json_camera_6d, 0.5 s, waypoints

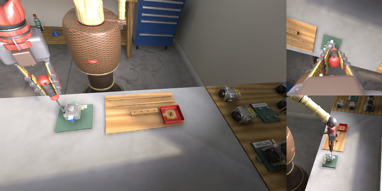R -303 -24 426, -15 61 78, -86 31 -41, 30. Camera 601, 13 -62 -77
{"arm": {"position": [-0.303, -0.024, 0.426], "rotation": [0.491, 0.732, -0.473, -0.858, 0.314, -0.406], "gripper": 0.030}}

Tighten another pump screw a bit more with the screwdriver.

{"arm": {"position": [-0.306, -0.023, 0.428], "rotation": [-0.588, 0.590, -0.553, -0.800, -0.526, 0.289], "gripper": 0.022}}
